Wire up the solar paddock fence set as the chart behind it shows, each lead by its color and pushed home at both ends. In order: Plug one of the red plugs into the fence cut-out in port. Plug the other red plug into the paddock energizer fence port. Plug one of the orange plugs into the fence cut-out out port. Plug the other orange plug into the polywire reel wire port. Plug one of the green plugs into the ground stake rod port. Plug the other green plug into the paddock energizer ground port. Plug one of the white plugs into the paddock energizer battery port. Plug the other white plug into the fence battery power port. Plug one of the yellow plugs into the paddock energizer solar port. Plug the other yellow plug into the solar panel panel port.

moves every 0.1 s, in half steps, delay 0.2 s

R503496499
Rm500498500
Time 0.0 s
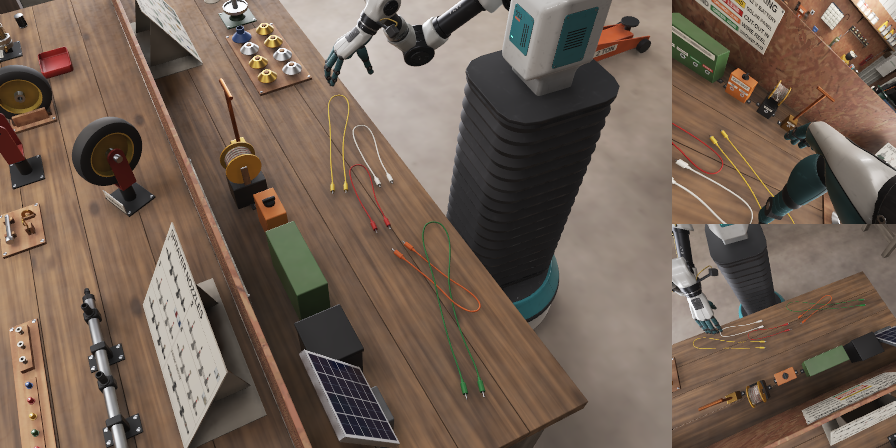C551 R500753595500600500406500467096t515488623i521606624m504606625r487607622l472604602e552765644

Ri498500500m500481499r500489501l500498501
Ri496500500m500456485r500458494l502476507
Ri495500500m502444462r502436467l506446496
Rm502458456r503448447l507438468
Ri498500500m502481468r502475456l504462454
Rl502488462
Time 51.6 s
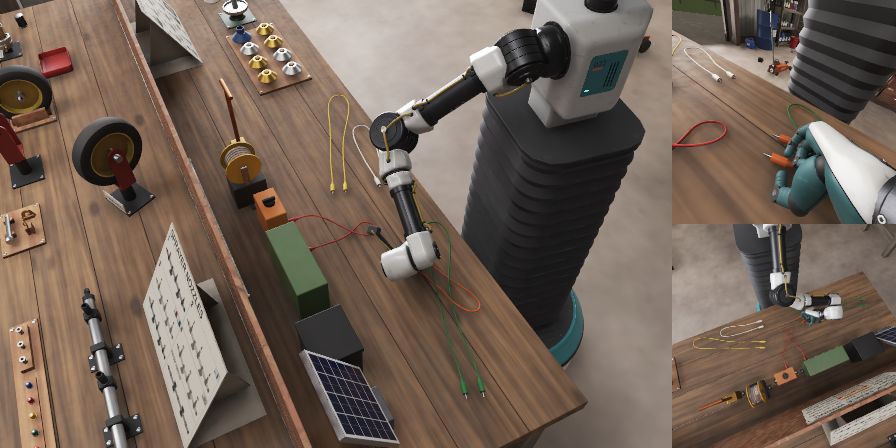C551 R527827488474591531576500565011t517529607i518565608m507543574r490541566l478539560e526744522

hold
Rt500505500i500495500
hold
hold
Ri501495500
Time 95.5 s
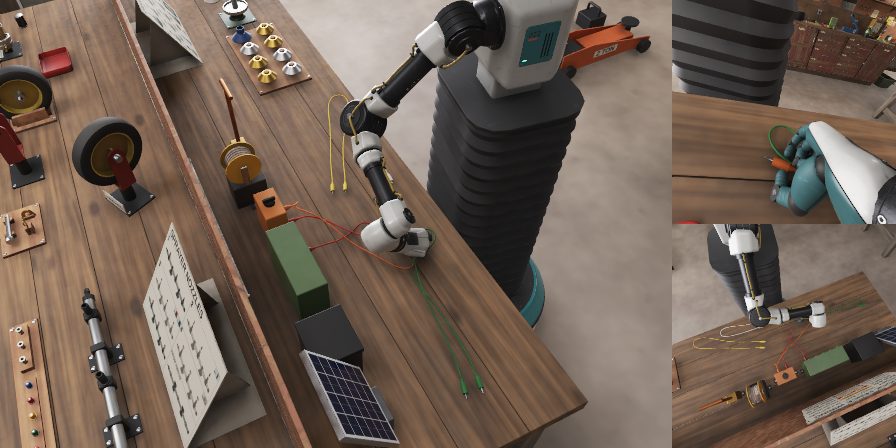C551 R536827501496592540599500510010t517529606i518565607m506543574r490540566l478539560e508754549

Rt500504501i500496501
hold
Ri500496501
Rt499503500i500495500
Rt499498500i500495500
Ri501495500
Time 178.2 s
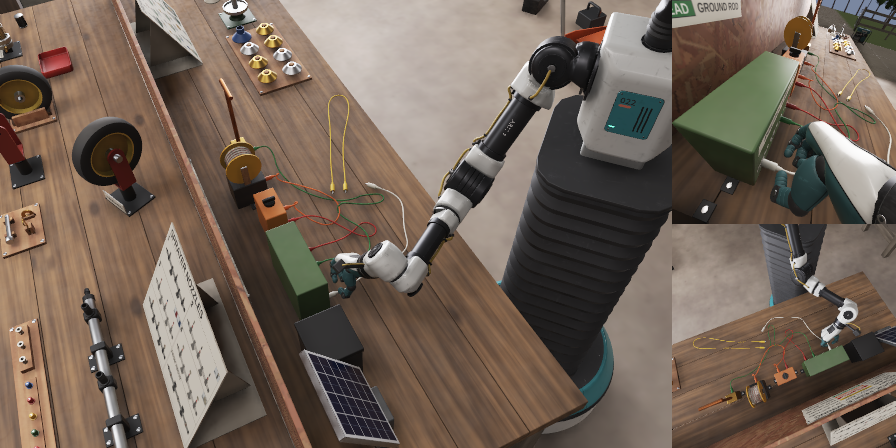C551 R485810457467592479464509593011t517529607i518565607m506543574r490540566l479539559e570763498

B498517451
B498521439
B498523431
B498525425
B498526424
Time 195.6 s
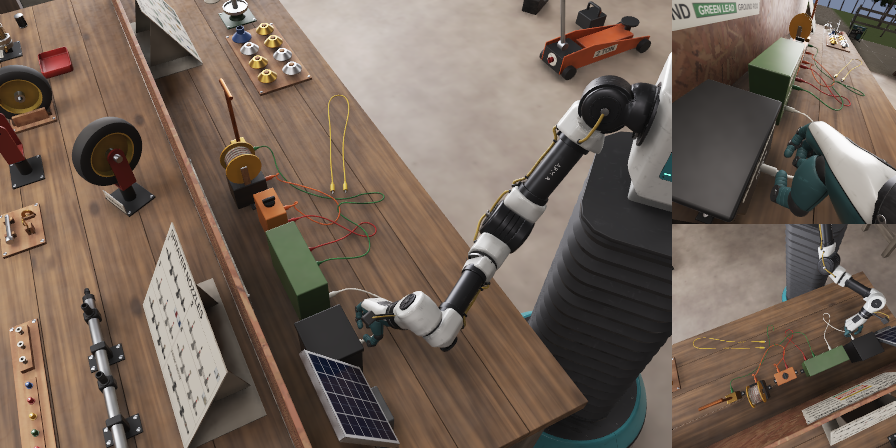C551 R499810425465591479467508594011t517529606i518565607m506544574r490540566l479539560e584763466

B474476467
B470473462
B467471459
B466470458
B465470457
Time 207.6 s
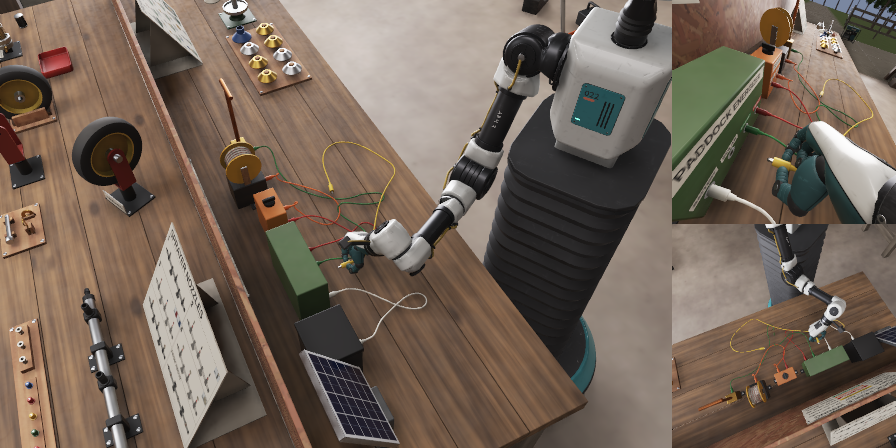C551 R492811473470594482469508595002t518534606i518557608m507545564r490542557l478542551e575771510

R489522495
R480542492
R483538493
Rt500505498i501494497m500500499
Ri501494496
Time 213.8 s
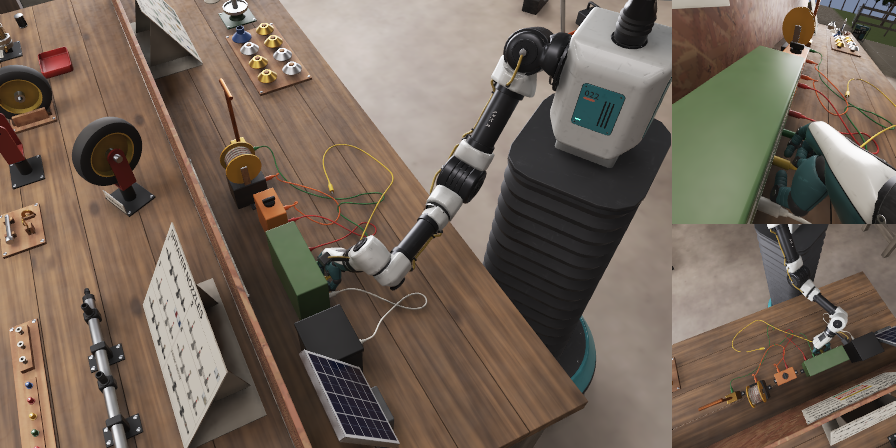C551 R476817466465591478465509593011t518529606i518565608m507544574r490541565l478540559e565764502

R522456509r500500501l501499501
R524460510
R517476507
hold
hold
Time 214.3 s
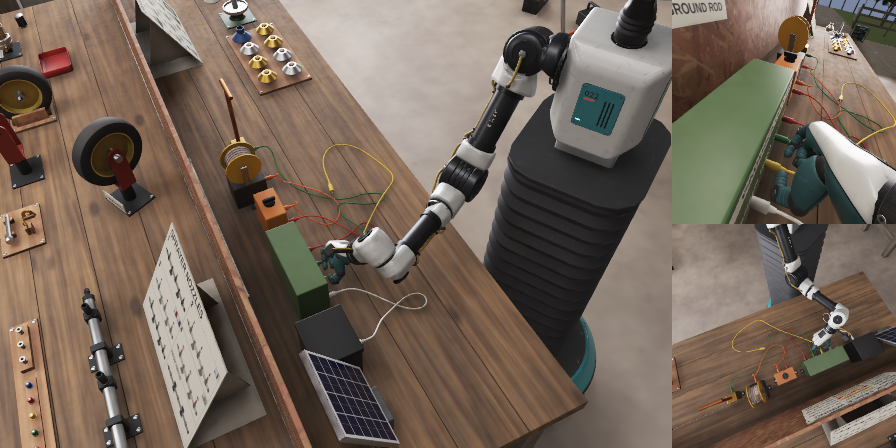C551 R480810467465591478465509593011t518529606i518565608m507544574r490540566l479539560e568767505

hold
hold
B499500499
B494498489
B484495471
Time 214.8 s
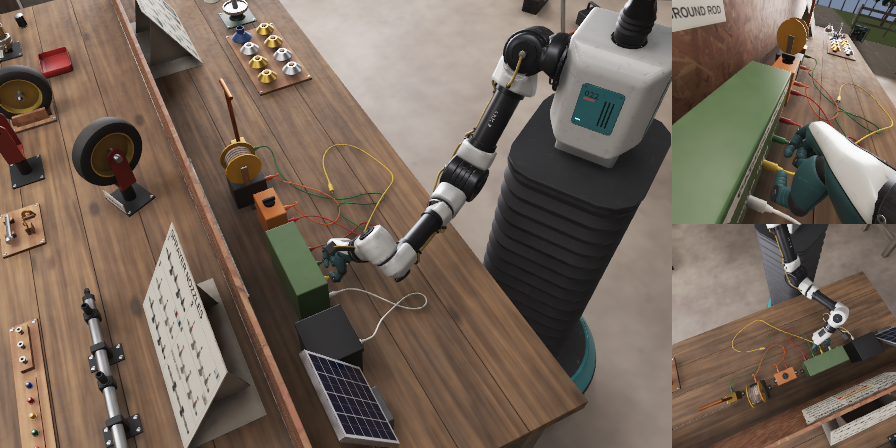C551 R480810467465591478465509593011t518529606i518565608m507544574r490540566l479539560e568767506

B475493455
B470493448
B472493451
B481495466
hold
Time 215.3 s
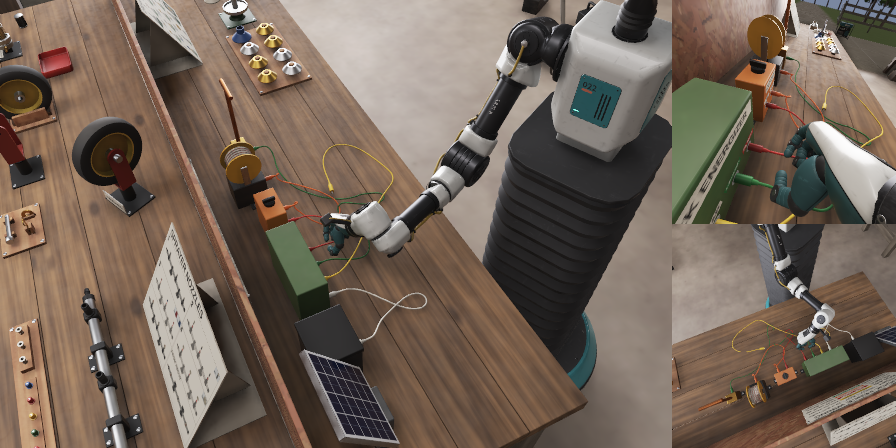C551 R480810499462591483478509597011t518529606i518565608m507544574r490540566l479539560e574767528

hold
hold
hold
hold
hold
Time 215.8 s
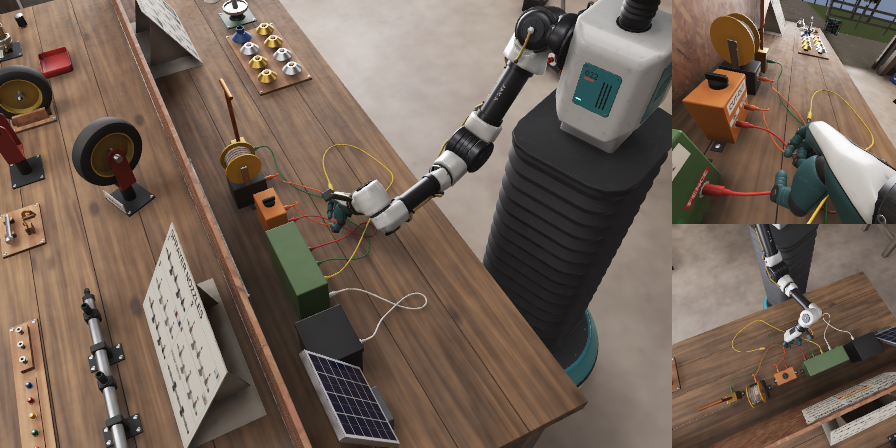C551 R481810506462591485481508598011t518529606i518565608m507544574r490540566l479539560e574767530

hold
hold
hold
hold
hold
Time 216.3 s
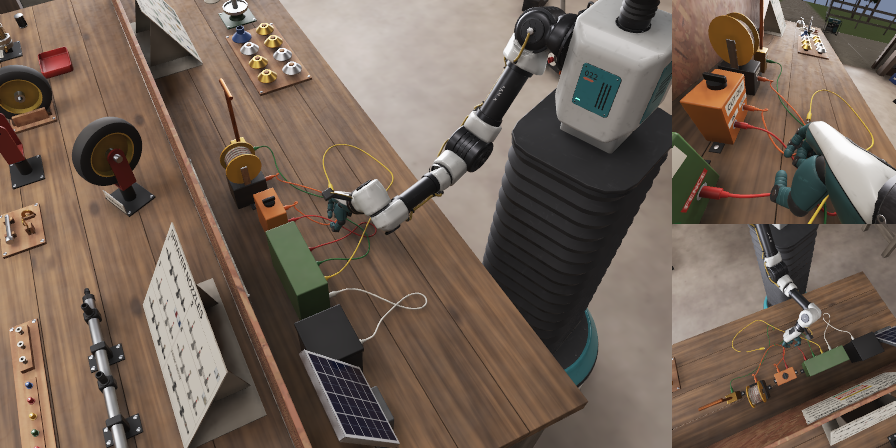C551 R481810508461591485481509598011t518529606i518565608m507544574r490540566l479539560e574767530

R501496518500488500500
R500496537502472501500
R500498558502458501500
R498498566502450501500
R498498573503444503500
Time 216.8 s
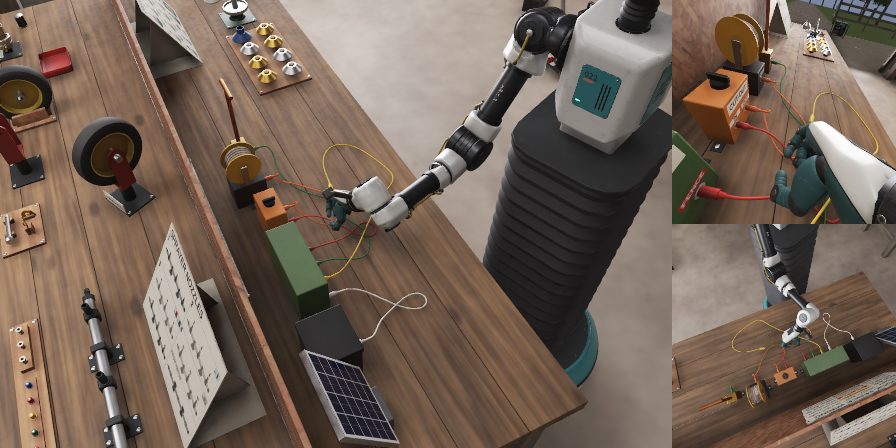C551 R481810512464591481470508595011t518529606i518565608m507544574r490540566l479539560e577770540

R498498573503444503500
R498498573503442503500
R496498572502442501500
R496500572501442503500
R497500570501444503500
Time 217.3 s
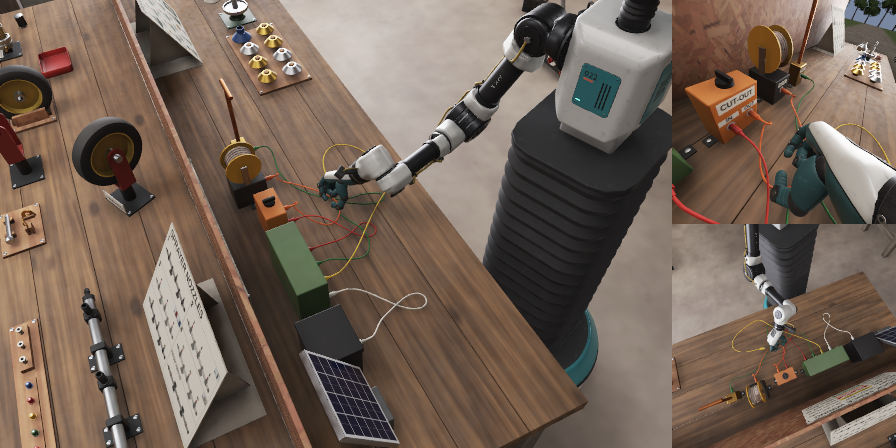C551 R480810529474591468430505571011t518529606i518565608m507544574r490540566l479539560e579768574

R497502570501444503500
R498502568501446503500
R496504568501446503500
R496504566501448503500
R495504559499454502500
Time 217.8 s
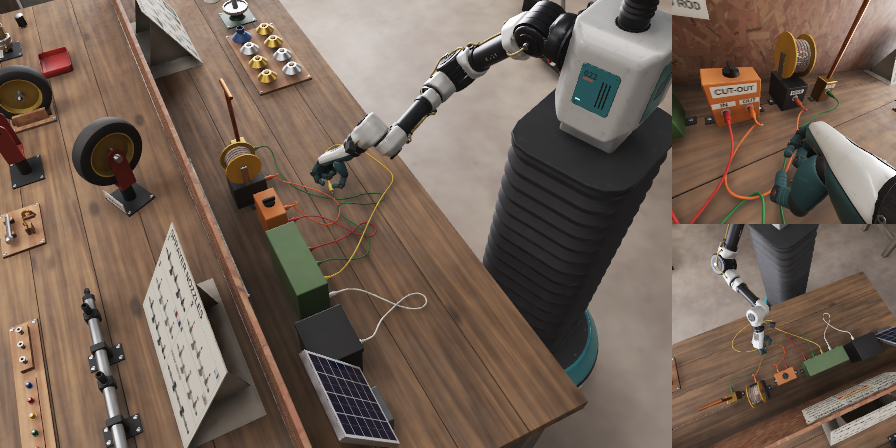C551 R480812546490591461405503531011t518529606i518565608m507544574r490540566l479539560e574746603

R497504549499460502500
R497504538499468502500
R498504530501476503500
R499504523501480503500
R500504520500484500500
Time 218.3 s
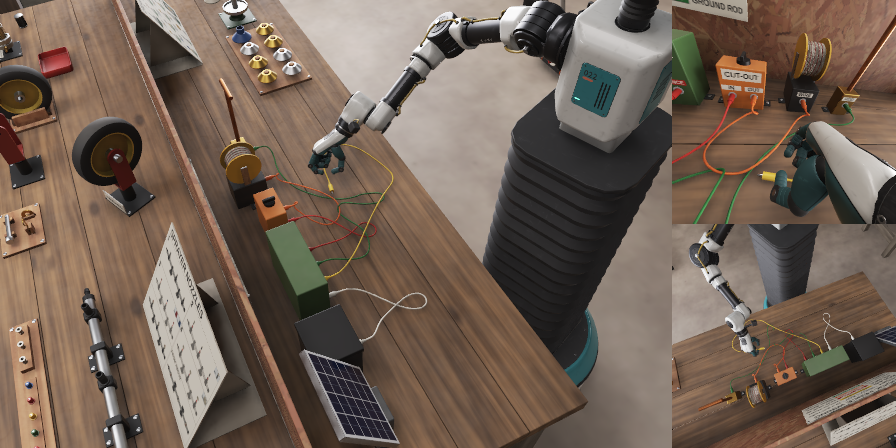C551 R479814559503591459400501496011t518529606i518565608m507544574r490540566l479539560e568733610

R502504516500486500500
R504506512500488500500
R502508510502490501500
R502506505502492501500
R503504499
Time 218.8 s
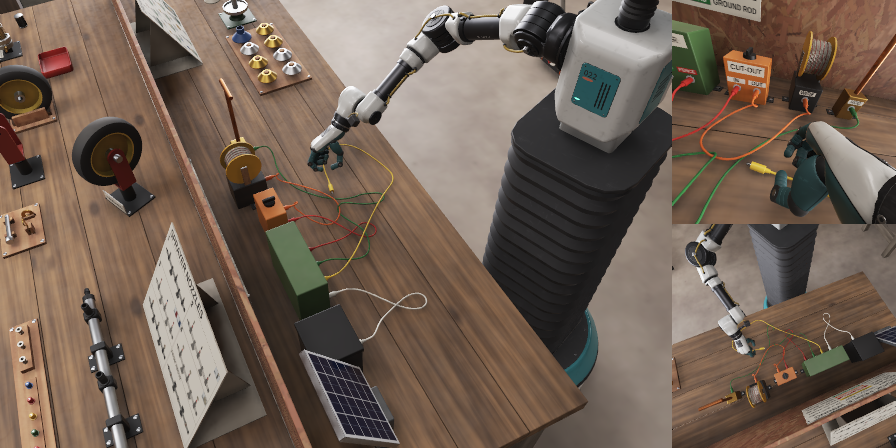C551 R479816564507591459401500483011t518529606i518565608m507544574r490540566l479539560e565730610

R503500497
R503496497500500500500
hold
hold
hold
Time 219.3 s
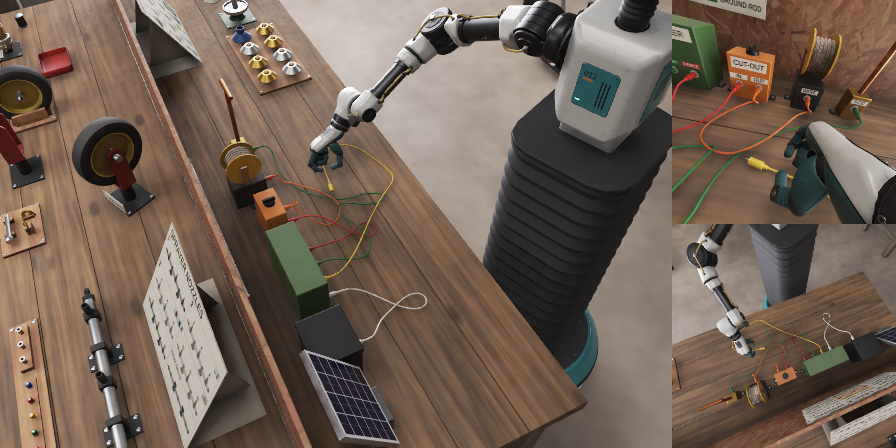C551 R479817565508591460402500480011t518529606i518565608m507544574r490540566l479539560e565730609

hold
hold
R502496494
hold
R504496495
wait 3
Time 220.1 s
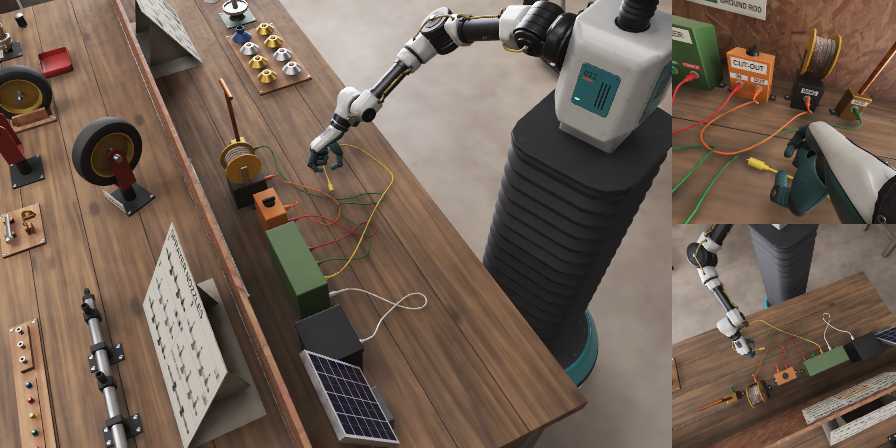C551 R479817565508591460402500480011t518529606i518565608m507544574r490540566l479539560e565731609

R507518473
R511536453
R514544445
R510532461
R508522475
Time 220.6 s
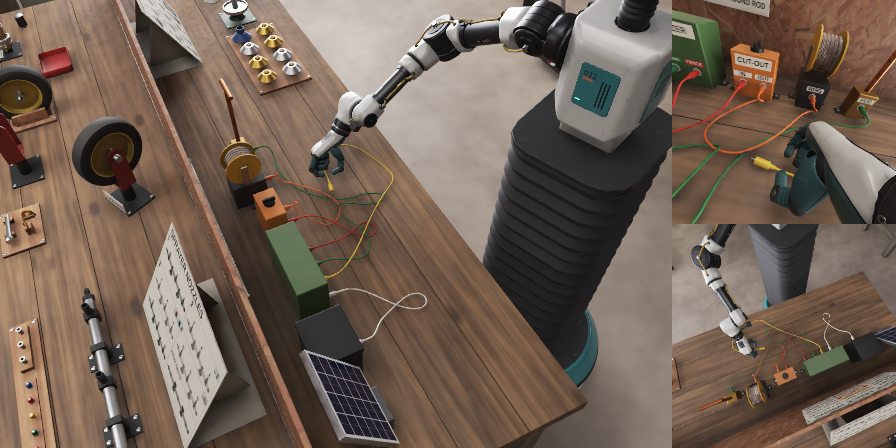C551 R480822559508591460402500480011t518529606i518565608m507544574r490540566l479539560e569741604

R504514484
hold
R502500496
hold
R503498499t499505500i500495500
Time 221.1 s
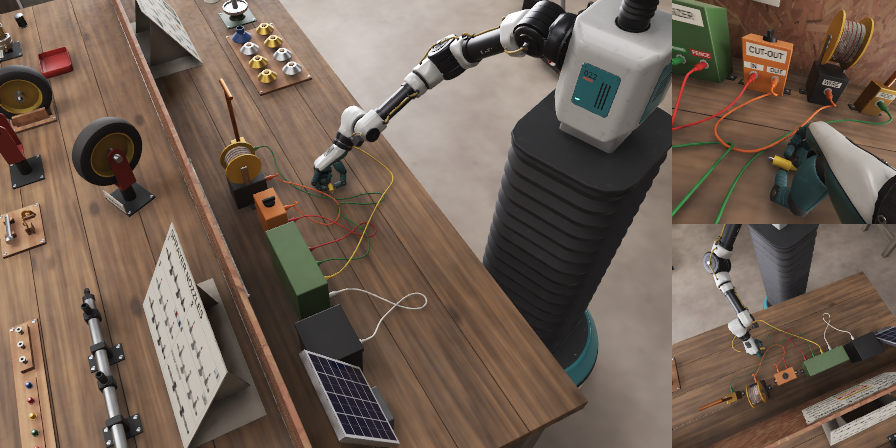C551 R481827555508591460402500480011t518529606i518565607m507544574r490540566l479539560e570746601

hold
hold
Rt500502500i501495500
Ri501495500
Rt500498500i500498500
Rt500500499i500499499m500500499r500500499l500500499
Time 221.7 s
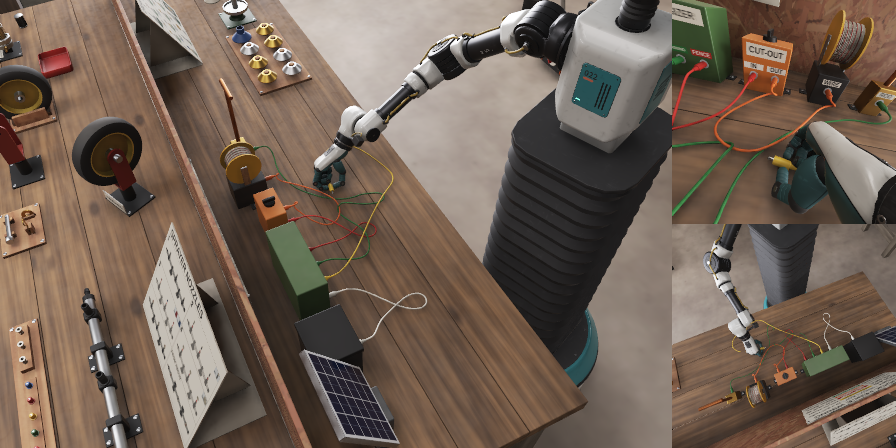C551 R481827555508591460402500480003t518534606i518559608m507544574r490540566l479539560e570746601

Rt500504497i500496497m500500497r500500497l500500497
Rt500508496i501494496l501500497
Rt501505498i501496498m500500497r500500497
Rt500503500i500496500m500500497r500500497l501501497
Rt500502500i500497500m500500497
